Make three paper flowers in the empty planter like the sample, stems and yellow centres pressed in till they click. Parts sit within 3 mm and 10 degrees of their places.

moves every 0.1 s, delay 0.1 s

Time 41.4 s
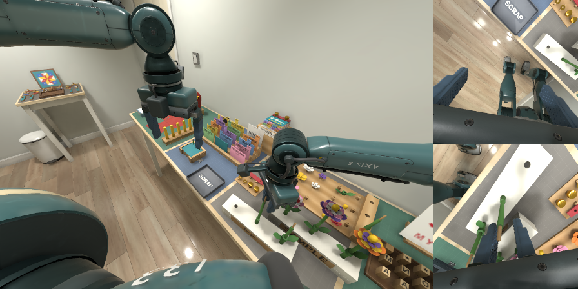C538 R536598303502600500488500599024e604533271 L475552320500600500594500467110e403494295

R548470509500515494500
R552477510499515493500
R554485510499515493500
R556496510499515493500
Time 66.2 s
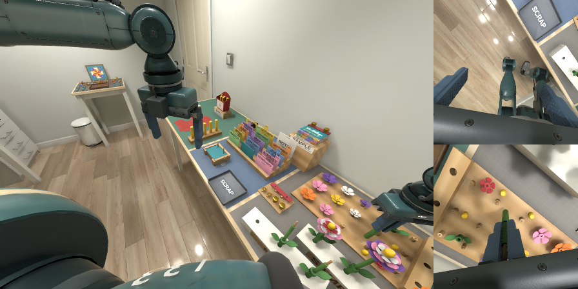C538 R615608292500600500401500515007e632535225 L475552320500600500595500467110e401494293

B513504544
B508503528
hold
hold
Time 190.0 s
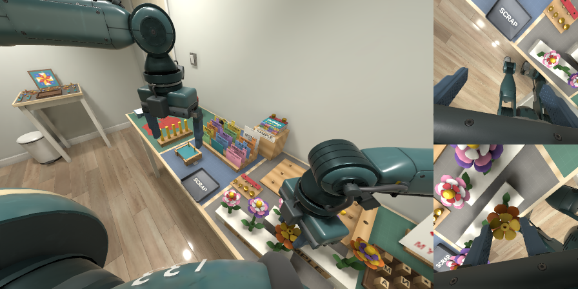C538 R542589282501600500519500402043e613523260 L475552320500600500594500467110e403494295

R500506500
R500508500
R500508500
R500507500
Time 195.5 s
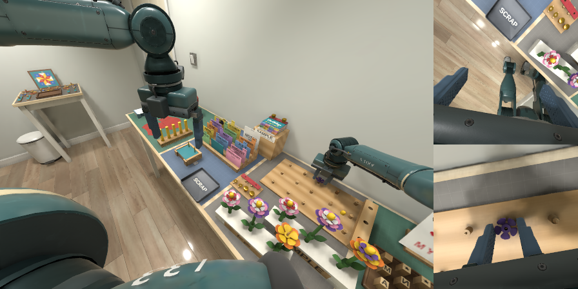C538 R614629350513598512570500429032e601553271 L475552320500600500594500467110e403494295

hold
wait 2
R499488499500500500496
R496475498500501500509
R488465493500505500500
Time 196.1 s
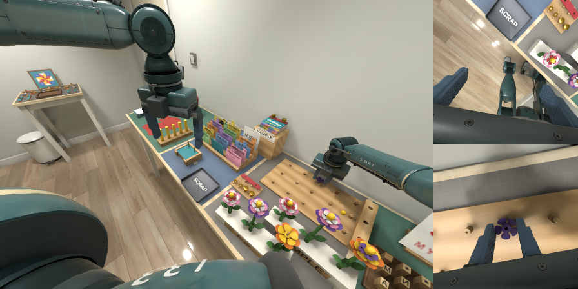C538 R614627350513598512570500429032e602552271 L475552320500600500594500467110e403494295

R478463487500507500500e517470490
R469465482500508500500e516470488
R464470477499509500500e513477489
R461474474499509500500
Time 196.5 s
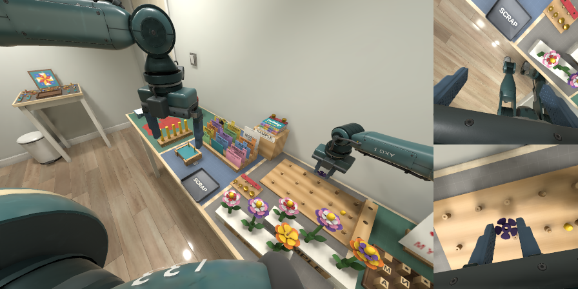C538 R605612345514598512564500423032e609540266 L475552320500600500594500467110e403494295

R461477472500509500500
R461479471500509500500
R461480469499509501500
R461482468499508501500
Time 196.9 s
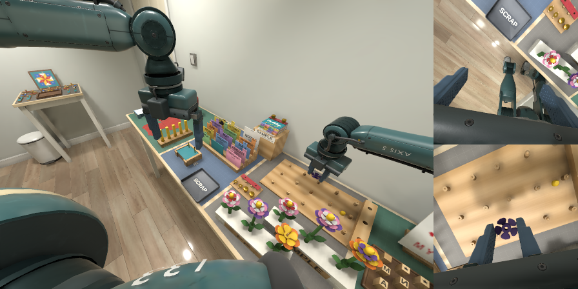C538 R589602333516598510553500415032e613534262 L475553320500600500594500467110e403494295

R462484466499509500500
R462485465500509500500
R462485464500509500500e497486500
R464486463499508500500
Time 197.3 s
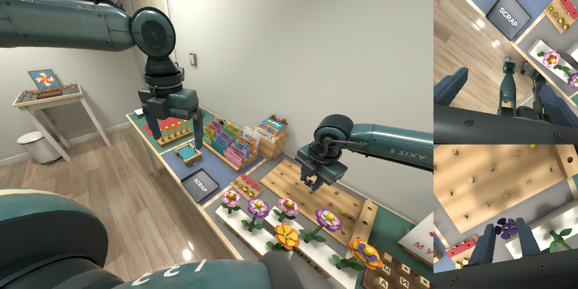C538 R572595319517598508542500409032e614529260 L475553320500600500595500467110e403494295

R465487462499508501500
R466487461500509501500
R467489459499509500500
R468491459499509500500
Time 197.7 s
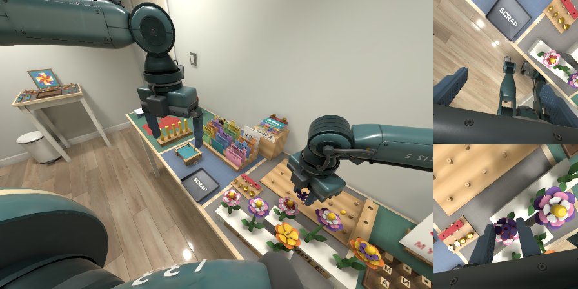C538 R557588302517598506530501405032e612523261 L475552320500600500594500467110e403494295

R472494461499508500500
R479498468500505500500
R486502477e493495506
R492502488
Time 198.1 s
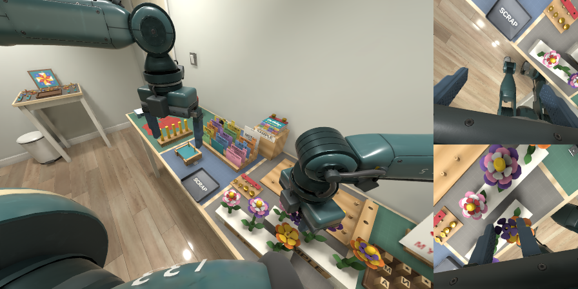C538 R546585286518598504520500402032e608520265 L475552320500600500594500467110e403494295

R497501496
hold
hold
R498503500
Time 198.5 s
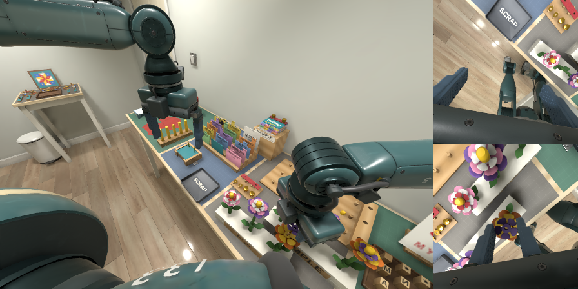C538 R544586282518598504519500402032e607520266 L475552320500600500594500467110e403494295

R495505500
R494507499
R495508499
R497506499
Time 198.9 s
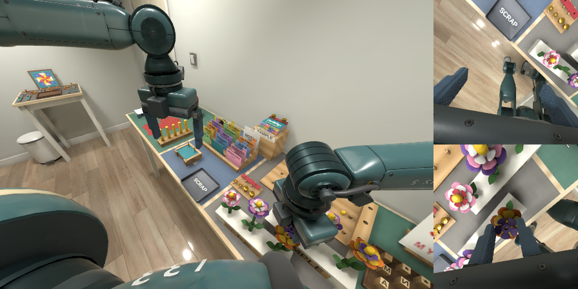C538 R542589282518598504519500402032e605521267 L475552320500600500594500467110e403494295

R499504500
R500504500
R500506500
R500506500
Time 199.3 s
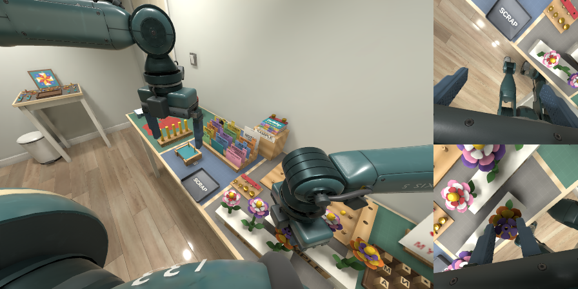C538 R542590282518598504519500402032e605522268 L475552320500600500594500467110e403494295

R500506500500500501509
hold
R500501500500500500500
hold
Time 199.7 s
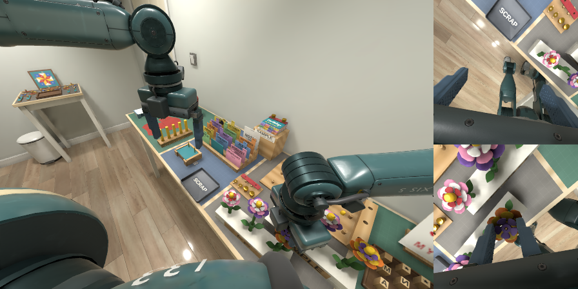C538 R542593282517598504519500402033e605523268 L475552320500600500594500467110e403494295

hold
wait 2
R500500501500500500510
R500500501500500500508
R500500500
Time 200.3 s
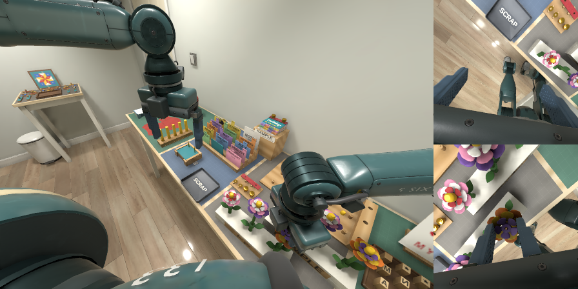C538 R542593282518598504519500402037e605523268 L475552320500600500594500467110e403494295

hold
hold
hold
R501488502500501500500
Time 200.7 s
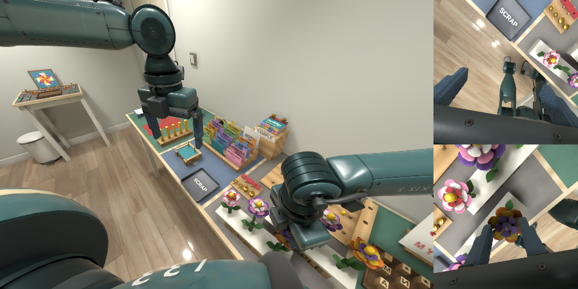C538 R542593282518598504519500402041e605523268 L475552320500600500594500467110e403494295

R503477505500502501500
R510474517500504502500
R519478529499507502483
R528488537499509503500
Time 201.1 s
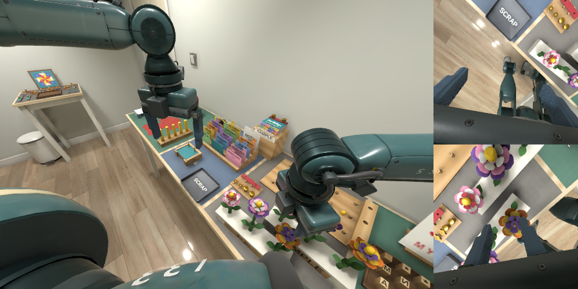C538 R545584287516599503515500401040e607520266 L475552320500600500594500467110e403494295

R534500539500509503500
R539511536500508503500e514510487
R542518532500508503500
R543523527500509503500
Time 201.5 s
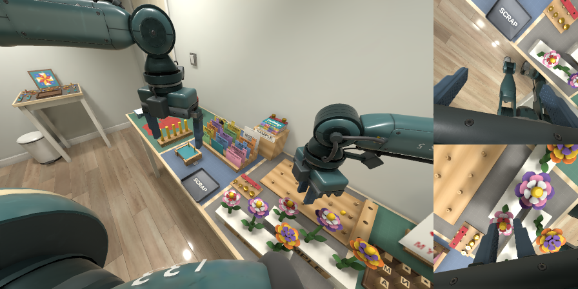C538 R560585303511599500502499400024e613523260 L475552320500600500594500467110e403494295

R544527521501509502500
R544529515501508502500
R545531511501508503500
R546532507501508503500
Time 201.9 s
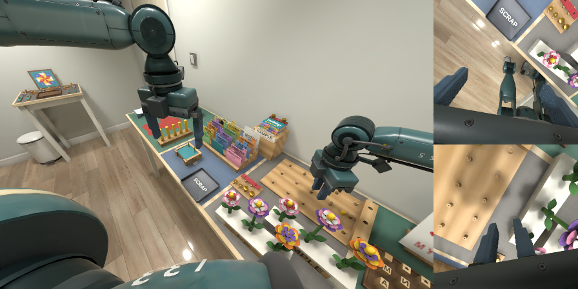C538 R579596312507600499489499401024e619530254 L475552320500600500594500467110e403494295

R545533503501509502500
R545533500501509502500
R545532499501508503500
R545531499501508503500e506511488
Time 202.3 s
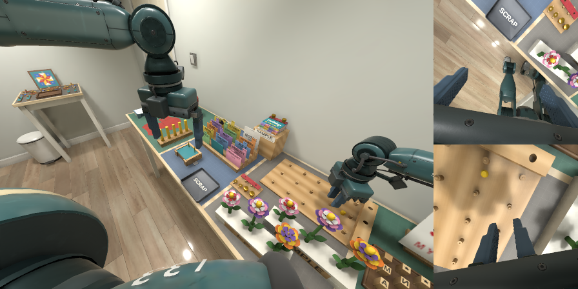C538 R599611313503600499476500403024e624537246 L475552320500600500594500467110e403494295

R543528500501508502500
R536521503501505501500
R527515505
R514507504500500500500
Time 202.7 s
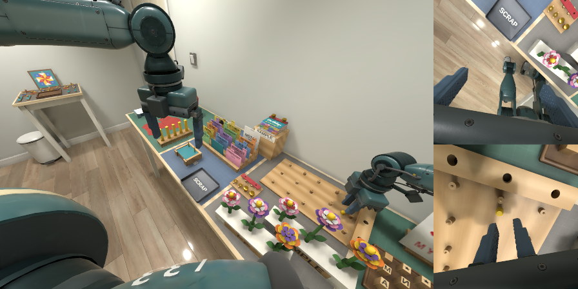C538 R616621314500600500468500405024e626542243 L475552320500600500594500467110e403494295

hold
hold
hold
R500500500
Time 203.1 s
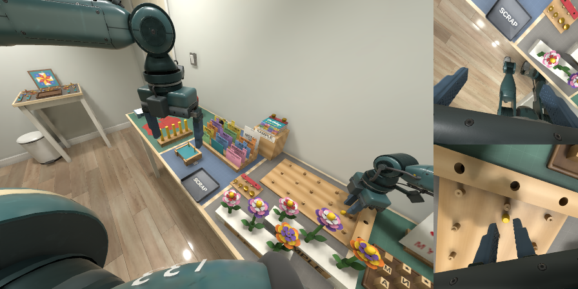C538 R618622314500600500468500405024e625543243 L475552320500600500594500467110e403494295

hold
R500503500
R499509500
R499515501500501500500
R499519501
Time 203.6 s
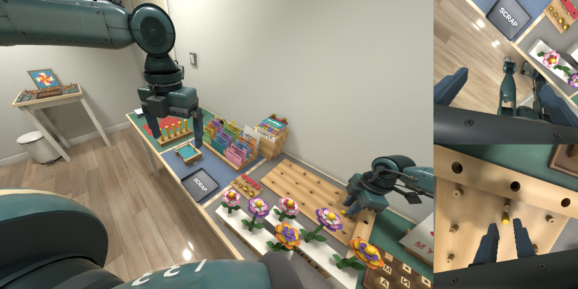C538 R618625314500600500468500405024e625544244 L475552320500600500594500467110e403494295

R500517500
R500511500
R500506500
hold
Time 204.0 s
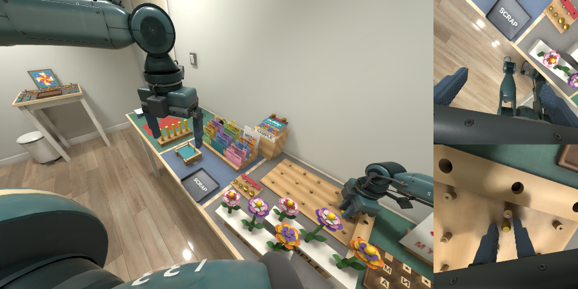C538 R617631314500600500467500406024e624547245 L475552320500600500594500467110e403494295

hold
R500499500500500500477
hold
hold
hold
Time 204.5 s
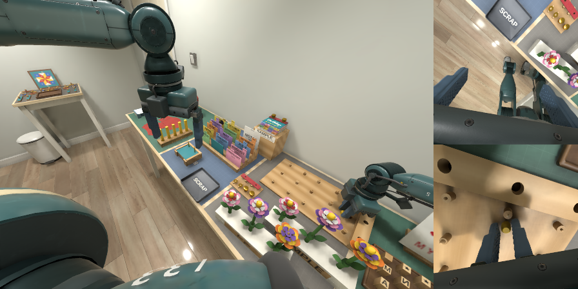C538 R618631314500600500467500406015e624547245 L475552320500600500594500467110e403494295

hold
hold
R496489501
R491476502
R480466504
